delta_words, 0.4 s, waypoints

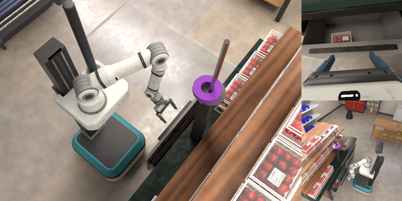R 72 1726 754, 52 78 -36, -60 3 -80, 110. Camera 2032, -3 90 45, 100 3 0

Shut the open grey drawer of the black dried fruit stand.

R right 12 down 76 away 2 tipnear 4 cw 2 tipright 3
